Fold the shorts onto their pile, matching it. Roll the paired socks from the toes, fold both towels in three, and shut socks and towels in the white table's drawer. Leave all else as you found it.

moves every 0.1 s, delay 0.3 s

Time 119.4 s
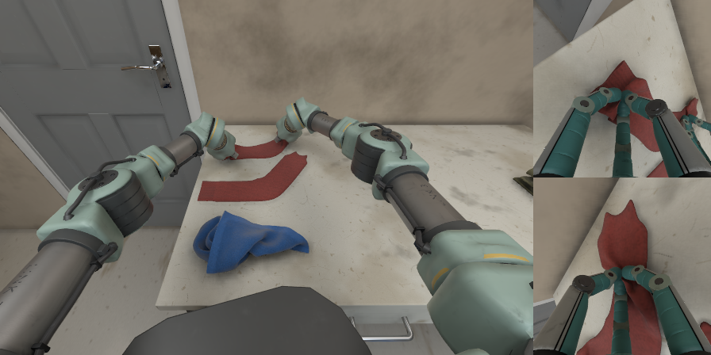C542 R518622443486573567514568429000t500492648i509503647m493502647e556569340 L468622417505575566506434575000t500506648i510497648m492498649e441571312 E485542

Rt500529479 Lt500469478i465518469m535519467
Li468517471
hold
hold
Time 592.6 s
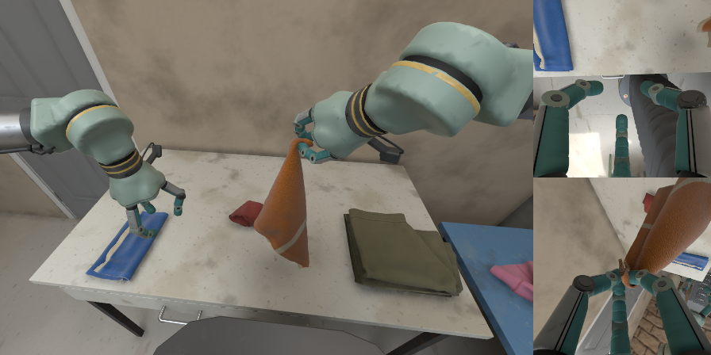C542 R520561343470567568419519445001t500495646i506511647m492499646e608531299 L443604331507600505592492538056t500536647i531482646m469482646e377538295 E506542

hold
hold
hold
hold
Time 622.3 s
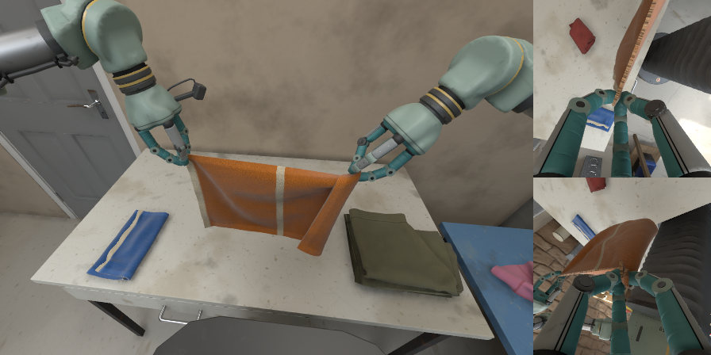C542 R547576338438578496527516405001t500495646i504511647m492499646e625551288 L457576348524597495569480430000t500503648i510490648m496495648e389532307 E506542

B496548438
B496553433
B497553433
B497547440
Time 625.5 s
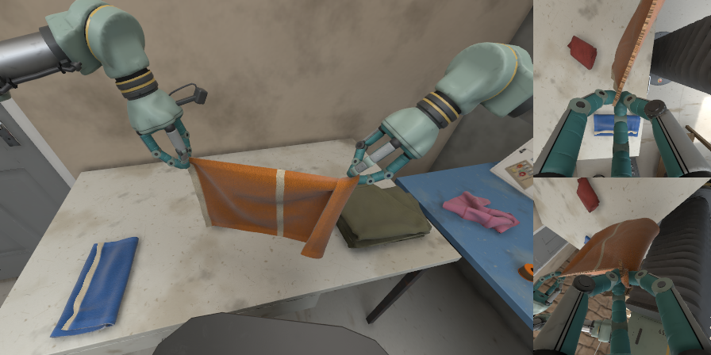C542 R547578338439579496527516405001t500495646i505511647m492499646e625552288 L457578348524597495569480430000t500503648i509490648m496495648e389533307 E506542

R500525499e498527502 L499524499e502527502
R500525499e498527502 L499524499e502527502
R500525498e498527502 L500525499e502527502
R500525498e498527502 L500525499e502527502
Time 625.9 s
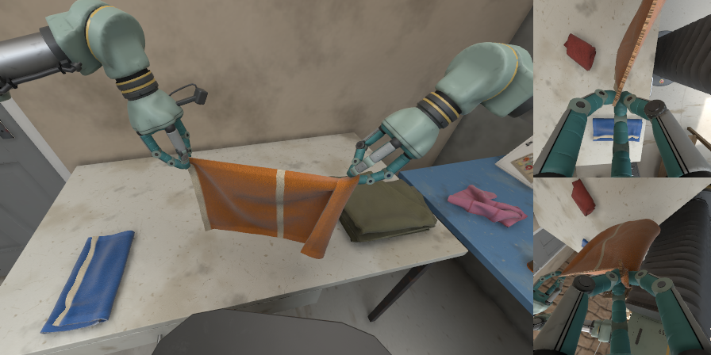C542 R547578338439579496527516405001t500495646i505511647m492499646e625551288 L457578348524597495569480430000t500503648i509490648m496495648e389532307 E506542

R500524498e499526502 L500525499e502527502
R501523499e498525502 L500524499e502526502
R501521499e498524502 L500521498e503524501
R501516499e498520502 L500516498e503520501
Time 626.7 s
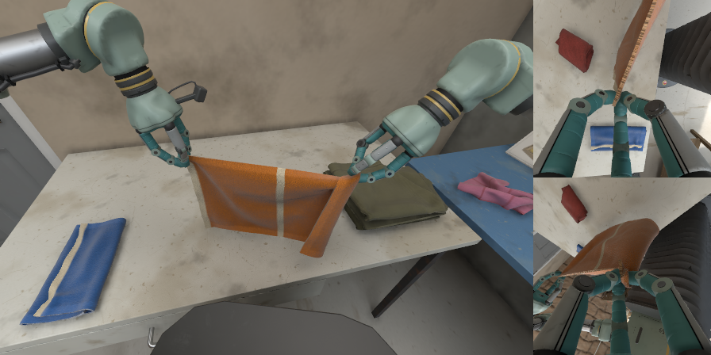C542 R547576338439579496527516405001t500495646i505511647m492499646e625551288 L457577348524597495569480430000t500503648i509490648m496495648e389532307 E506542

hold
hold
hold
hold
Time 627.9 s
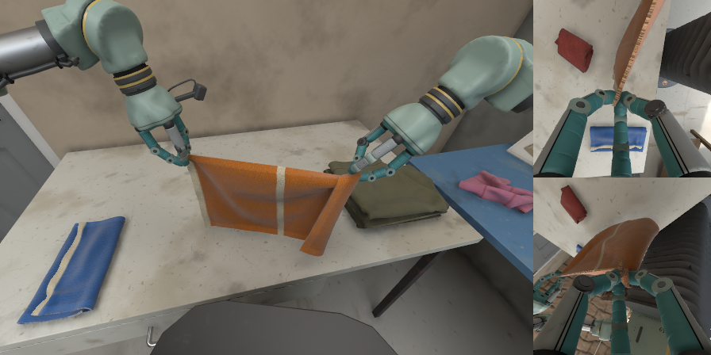C542 R547576338439579496527516405001t500495646i505511647m492499646e625551288 L457576348524597495569480430000t500503648i509490648m496495648e389532307 E506542

R500499497501497499500 L500499496500499500500
R501499496503495499500 L501499492499498500500
R502499495504491499500 L502499487499496500500
R503499493505489498500 L503498483499495500500
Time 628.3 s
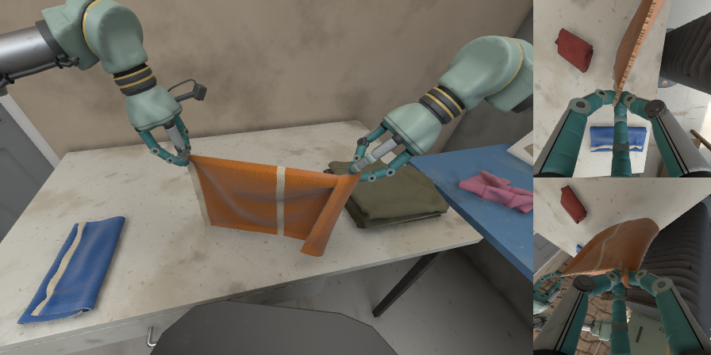C542 R547576338439579496527516405001t500495646i504511647m492499646e625551288 L457576348524597495569480431000t500503648i509490648m496495648e389532307 E506542

R503498492506486498500 L504498480499494500500
R503498491507485498500 L504499478498494500500
R503498490508483498500 L504499476498493500500
R504499490509482497500 L505499474498493500500
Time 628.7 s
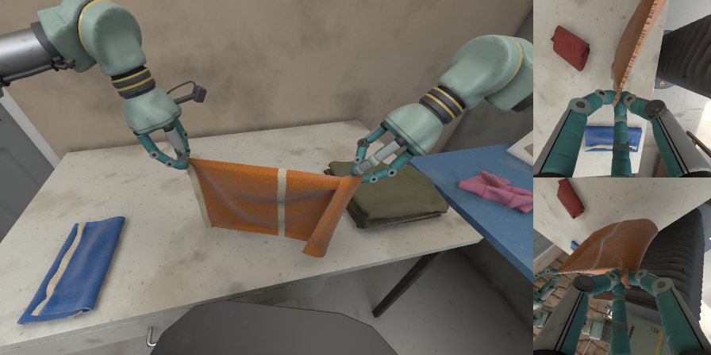C542 R547576337440580493536519408001t500495646i504511647m492498646e625550288 L458576345524597495572479433000t500503648i509490648m496495648e388532306 E506542

R505499489510480497500 L506499472498492500500
R505499489510479497500 L506499470497492500500
R505499488510478497500 L506499469497491499500
R505499488510478496500 L506499469497491499500
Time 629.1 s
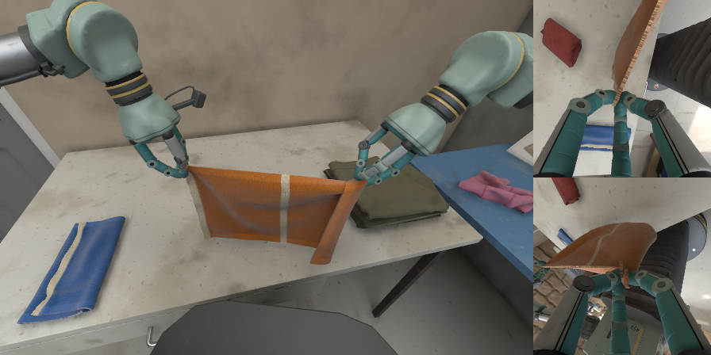C542 R549576334444582490554526420001t500495646i504511647m492498646e625548288 L459576337524597495577478440000t500503648i510490648m496495648e386533304 E506542

R505499487511477496500 L506499468497491499500
R505499487511477496500 L506499468497491500500
R505499487511477497500 L506499468497491500500
R505499487510477497500 L506499468497490500500
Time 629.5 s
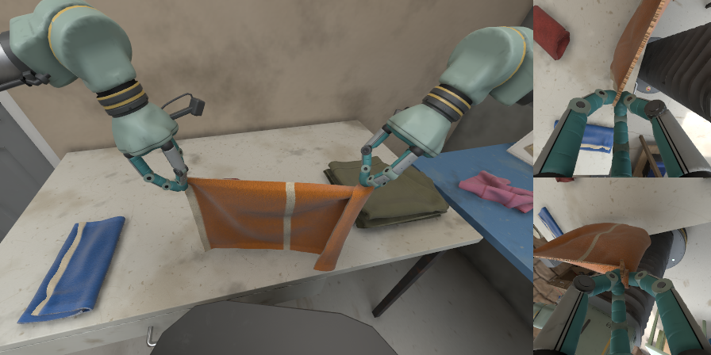C542 R550577331450586486572532438001t500495646i503512646m492498646e624546288 L461576327525597494582476448000t500503648i510490648m496495648e383534303 E506542

R505499488510478497500 L506499468497491500500
R505499488510478496500 L506500470497491500500
R504499489510479497500 L506499471498492500500
R504498489509480497500 L505500472498492500500
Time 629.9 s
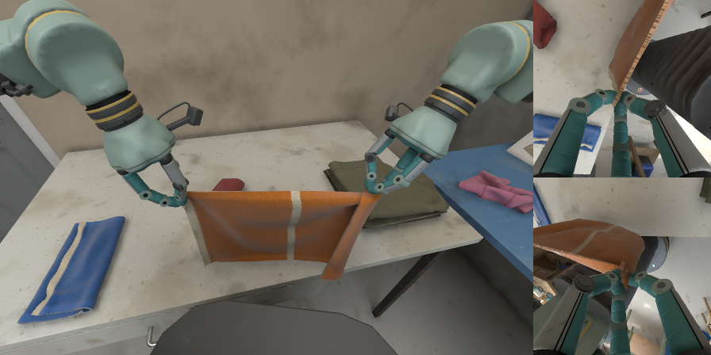C542 R552577327457589485585535461001t500495646i503512646m491498646e625544287 L463576318526596494587474458000t500503648i510490648m496495648e382534301 E506542

R504498490509482497500 L505499474498493500500
R504499490508484497500 L504499476498493500500
R504499491507486498500 L504499479498494499500
R503499492506487498500 L503499482498495500500
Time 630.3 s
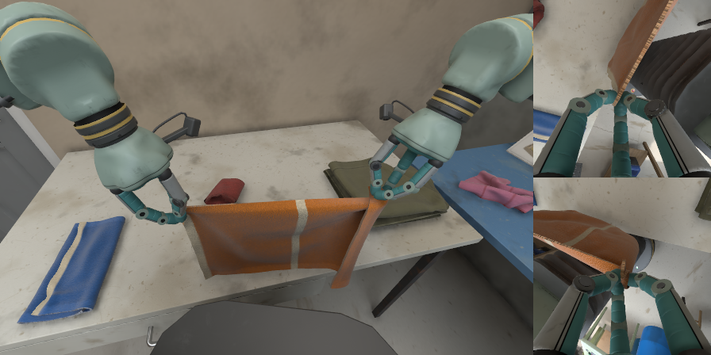C542 R553577324463592485592535484002t500495646i502512646m491497646e625542286 L465577310526596494590474466000t500503648i510490648m496495648e382534301 E506542

R503499494505489498500 L502499485498496500500
R502499495504491498500 L502499488499497500500
L501499491499498500500
hold
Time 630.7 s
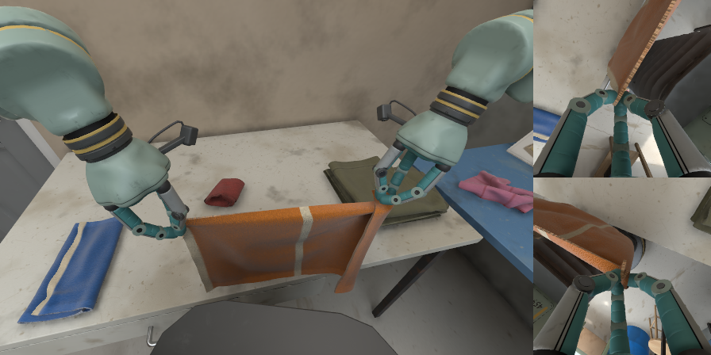C542 R554577322467593487594533500002t500495646i501512646m491497646e625540285 L466577304527596494592473472000t500504648i510491648m496495648e382533301 E506542

hold
hold
hold
hold
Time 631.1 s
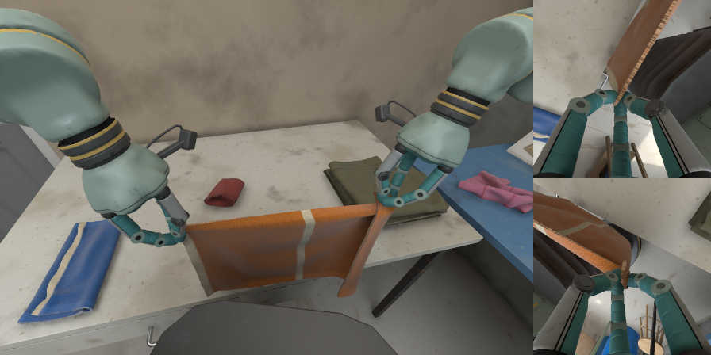C542 R555577321468594487594533505002t500495646i501512646m491497646e625540285 L467577302527596494592473474000t500504648i510491648m496495648e382533301 E506542

hold
hold
hold
hold
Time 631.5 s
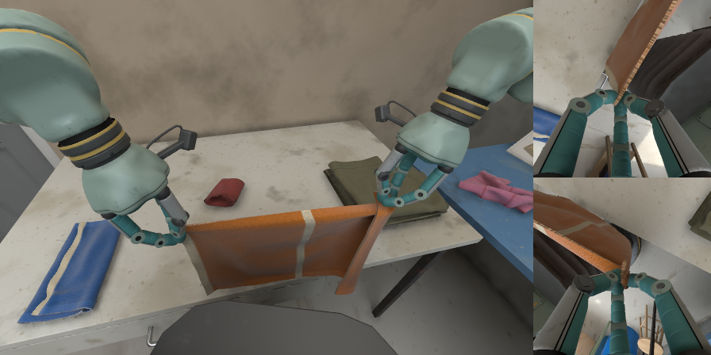C542 R555577321468594487594532506002t500495646i501512646m491497646e625540285 L467577302527596494592472474000t500504648i510491648m496495648e382533301 E506542

hold
hold
hold
hold
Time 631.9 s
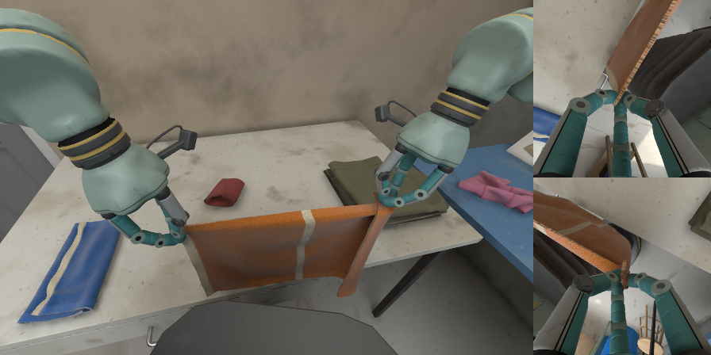C542 R555577321468594487594532506002t500495646i501512646m491497646e625540285 L467577302527596494592472474000t500504648i510491648m496495648e382533301 E506542

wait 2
R499501500501498500500 L499501501500499500500
R497503502502494500500 L499503503499498500500
R494507504504491500500 L498507506499497499500
R493509507505488500500 L497510508498496499500
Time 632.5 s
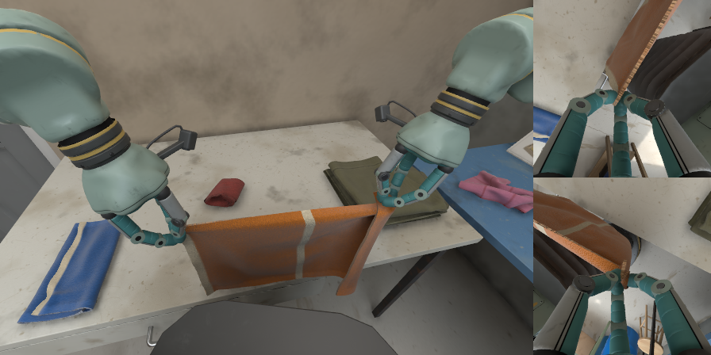C542 R555577321468594487594532506002t500495646i501512646m491497646e625540285 L467577302527596494592472474000t500504648i510491648m496495648e382533301 E506542

R491512509505487500500 L496512510498495499500e496509498
R491514510505486500500 L496514512497495499500e495509498
R492516512505487500500 L497516514497495499500
R493517513505488500500 L497517515497495499500
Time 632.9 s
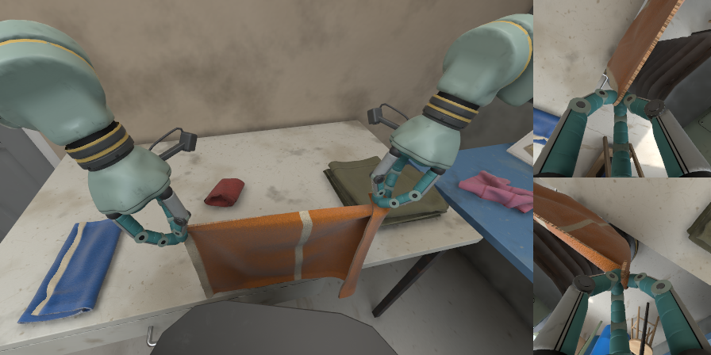C542 R553580323470594488593532518002t500495646i501512646m491497646e624541287 L466580304528596493593471478000t500503648i510491648m496495648e381536301 E506542

R494518515504490500500 L496518515497494499500
R494519516503492499500 L496519517497494499500
R494521518503493499500 L495521519497494499500
R494524520503494499500 L494523521497494499500
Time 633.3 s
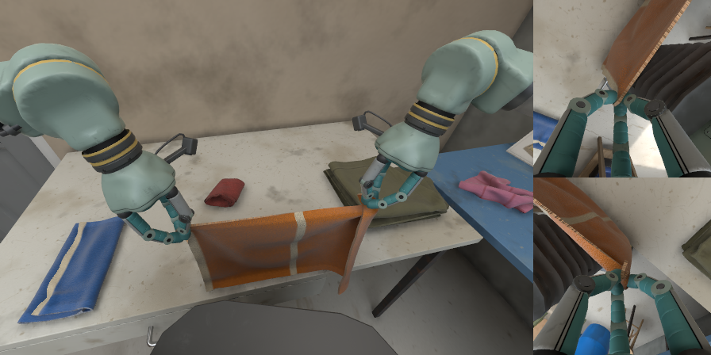C542 R551584327471595488590531530002t500495646i500512645m491497646e622542290 L465584308529595491594470483000t500503648i510490648m496495648e380538301 E506542

R494526523503495499500 L494525524497493499500
R494527525503495499500 L494527525496493499500
R494528527502496498500 L494528527496493500500
R494528527502496498500 L493529528495493500500
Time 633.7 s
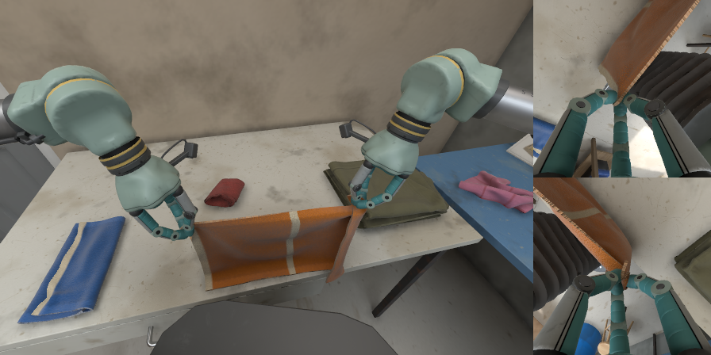C542 R549592334473596489588529538002t500495646i500512645m491497646e618545295 L464592315531594489594468491000t500503648i510491648m496495648e379544301 E506542

R493529528502496499500 L493530528496492500500
R493529528502497499500 L493530528496492499500
R493529528502497499500 L493529528496492499500
R494528528502498499500 L493528528496493499500
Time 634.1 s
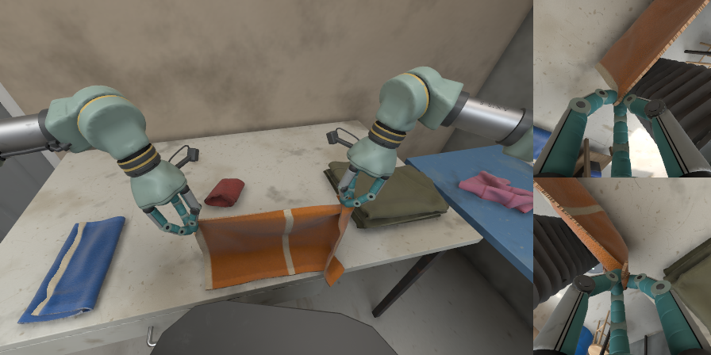C542 R547600341475596489586527542002t500495646i500512645m491497646e614548299 L462600323532594487595467499000t500503648i510491648m496495648e379548302 E506542

R494528528502498499500 L493527529495493500500
R494528529502499499500 L493528529495493500500
R494529530502499498500 L493528531494492501500
R493529532502500498500 L492530532494492501500
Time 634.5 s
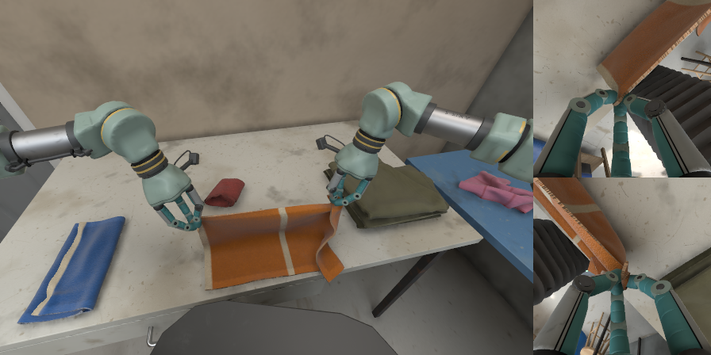C542 R545611351476596489585526545002t500495646i499512645m491496646e606553305 L460611333534593485594467509000t500503648i510491648m496495648e381554304 E506542

R493530533502500497500 L492530534494491501500
R492530533 L492531534494492501500
R493530532 L492530534494492501500
R493528531501500498500 L493528532494492501500
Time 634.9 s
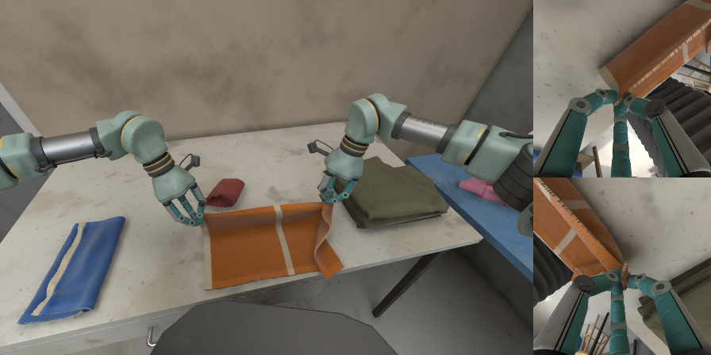C542 R543620361478597490585524546002t500495646i499512645m491496646e598558310 L458620343535592481593468519000t500503648i510491648m497495648e384558308 E506542

R494525528 L493525529495493501500
R495522525502500498500 L494522526496493501500
R496517520 L495517521497495500500
R498514515 L496513516498496500500
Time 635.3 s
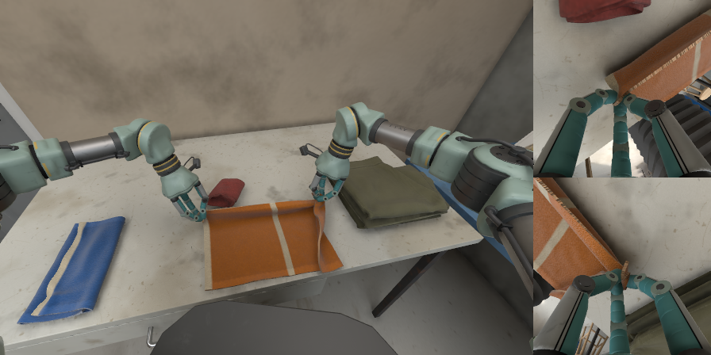C542 R541628370479597491586523546002t500495646i499512645m491496646e589562314 L456628352536591478591471528000t500503648i510491648m497495648e389562311 E506542

R499508509 L497508510
hold
L500500501500499501500
R501499499
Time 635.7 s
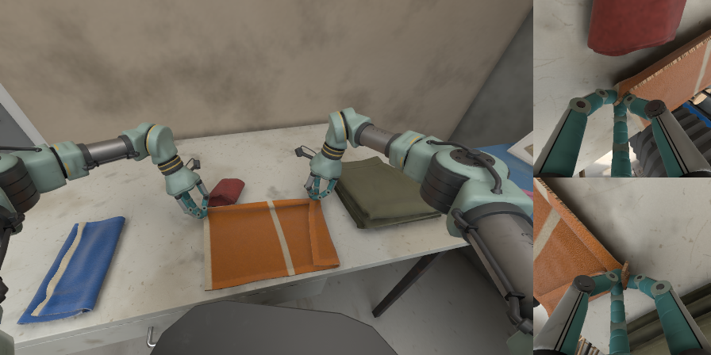C542 R539635377481598492586521546002t500495646i499512645m491496646e578566317 L454635359537590476590472534000t500503648i510491648m497495648e394566315 E506542

hold
hold
R501499499500503499500
R502500499499507499500
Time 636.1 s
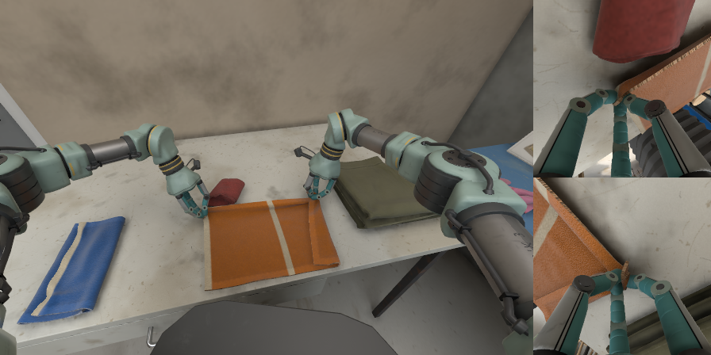C542 R539635378481598492586521547002t500495646i499512645m491496646e577566317 L454635360537590476590472535000t500503648i510491648m497495648e395566316 E506542

R502500500498512498500
R502501501497516498500
R502502502497520498500
R502502502497522497500
R502502502497524497500
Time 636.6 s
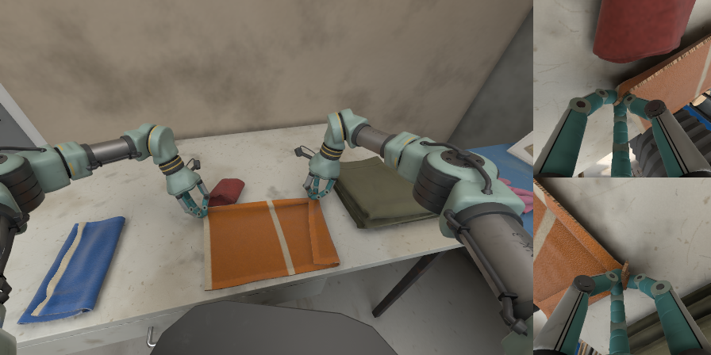C542 R539635378481598492590520539002t500495646i500512645m491496646e576566318 L454635360537590476590472535000t500503648i510491648m497495648e395566316 E506542

R503502503497524497500
R503503503496524497500
R503503502496524497500
R502502502497522497500
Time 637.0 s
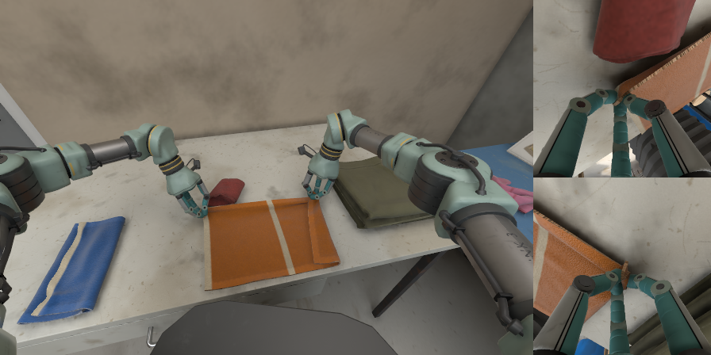C542 R540636380482598493596519520002t500495646i500512645m491496646e575567318 L454635360537590476590472535000t500503648i510491648m497495648e395566316 E506542

R502501501497520497500
R502501501498516497500
R502500500498513498500i475474472
R503500499
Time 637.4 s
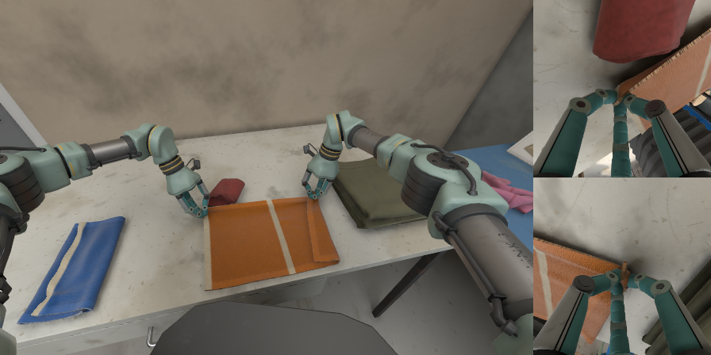C542 R540638381483598493598517492002t500495646i500512646m491496646e572568318 L454635360537590476590472535000t500503648i510491648m497495647e395566316 E506542

hold
hold
R502499498
hold
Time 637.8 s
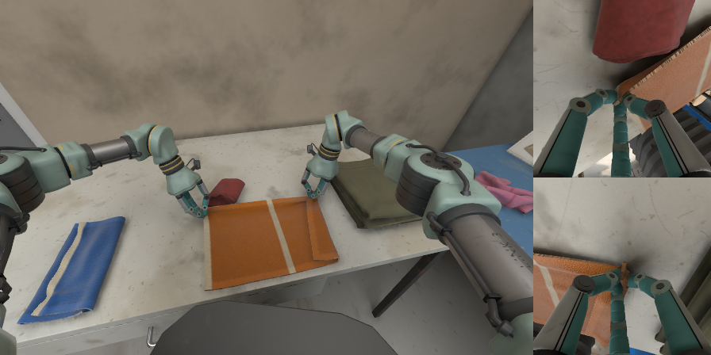C542 R540638382484598493597515479002t500494646i501512646m491496646e570568319 L454635360537590476590472535000t500503648i510491648m497495647e395566316 E506542

hold
Rt500526482i475475473m534488472
R502499498501501500500t500515489i485480483m525493482
Rt500494497i506493496m503505495
R502498499t500483500i522502501m486515501
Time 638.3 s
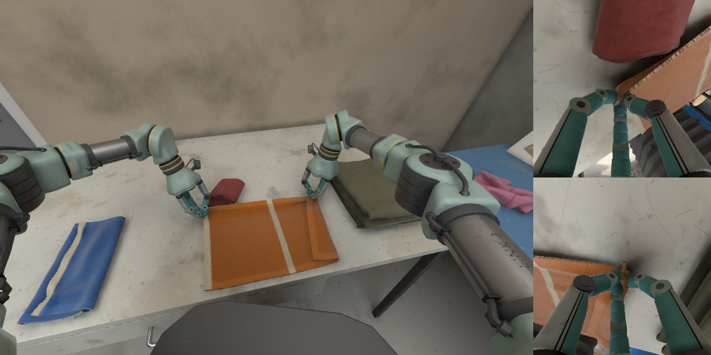C542 R540638382484598493596514478002t500494646i501512646m491496646e570568319 L454635360537590476590472535000t500503648i510491648m497495647e395566316 E506542

R502498499500501499500t500478501i525503501m482518502
R501497499500502499500t500479502i523505501m481520503
Rt500490501i510503501m487516501
R500496497500502500500t500499500i502501500m492513500
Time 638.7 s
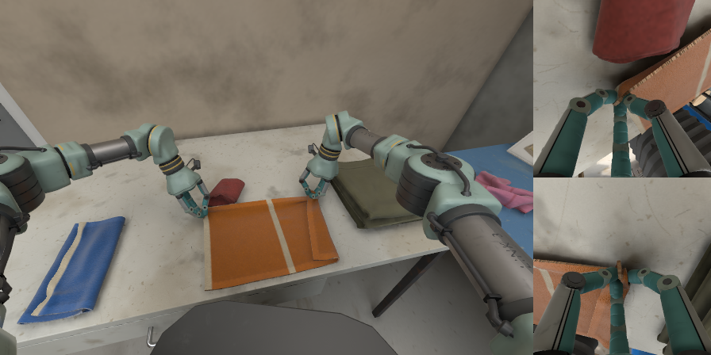C542 R540638382484598494596514477025t500479646i518512646m482505645e570568319 L454635360537590476590473535000t500503648i510491648m497495648e395566316 E506542

R500494497500502500500i497500500m497506500
R500491497500503500500m503498501
R500486497500504499500m505494500
R500482497499505499500m505494500
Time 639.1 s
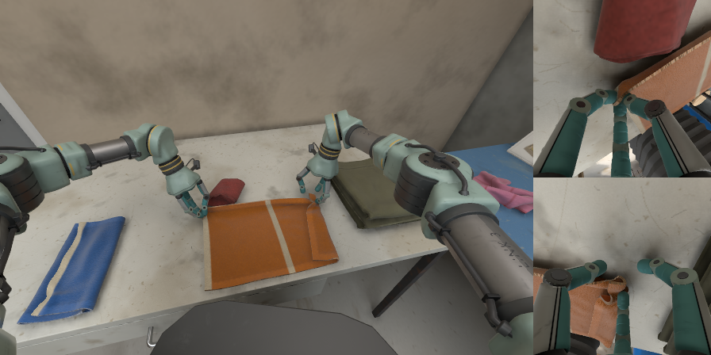C542 R540638383484599494596514474049t500470647i527515646m469521646e570568319 L454635360537590476590473535000t500503648i510491648m497495648e395566315 E506542

R500480497499506499500
R499480496499507499500
R496480492500508499500
R494481487500509498500
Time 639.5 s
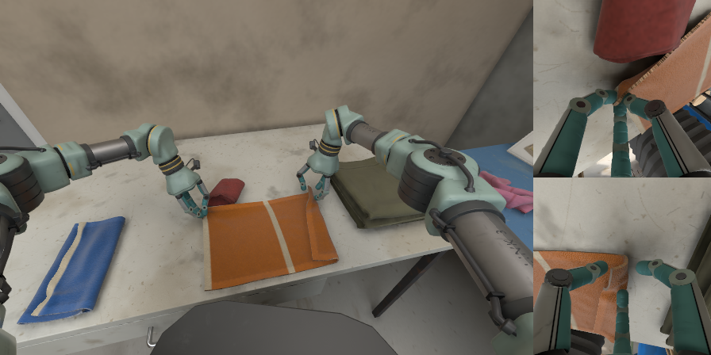C542 R540634383485599494595513471043t500471646i525515646m474516646e571566319 L454635360537590476590473535000t500503648i510491648m497495648e395566315 E506542

R488482478500510498500
R482482470500511498500
R477482461500513498500
R473482455499514498500e521496494
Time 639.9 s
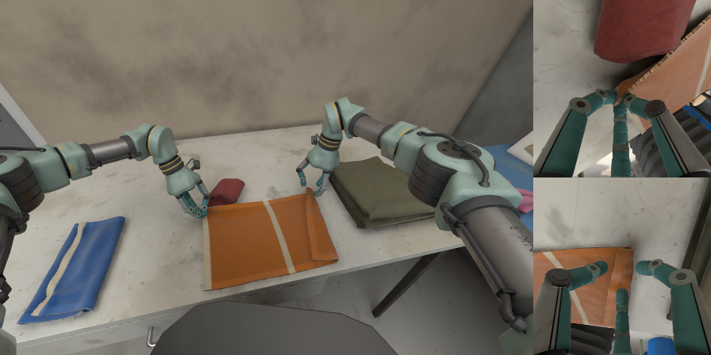C542 R538628380486599495592511461042t500471646i525515646m475515646e575561318 L454635360537590476590473535000t500503648i510491648m497495648e395566315 E506542

R469484451499514498500
R467485450499514498500
R466489451499514498500
R466492454499514498500
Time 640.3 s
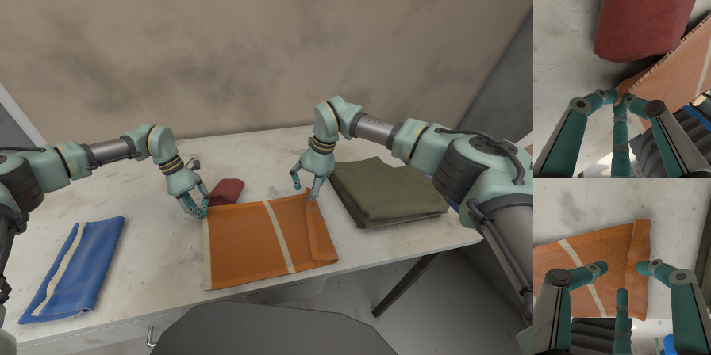C542 R530623368488599497585509449042t500471646i525515646m475515646e583559316 L454635360537590476590473535000t500503648i510491648m497495648e395566316 E506542

R465495457499513498500
R464498460499512498500
R462501461499512499500
R459503461500512499500
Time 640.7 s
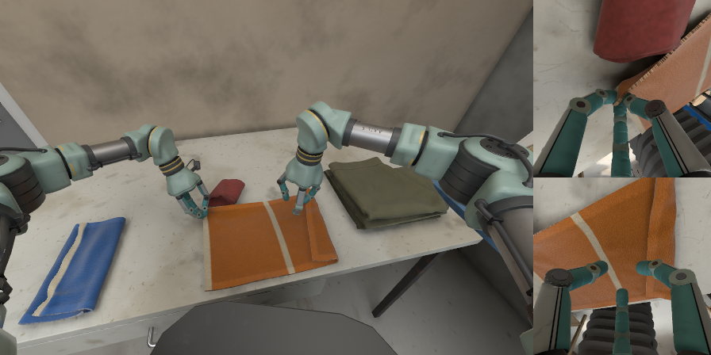C542 R521621356490599498578507438042t500471646i525515646m475515646e585559316 L454636360537590476590473535000t500503648i510491648m497495648e395566316 E506542

R457505460499512499500
R454506459499512498500
R453508460499512498500
R452509460500511498500
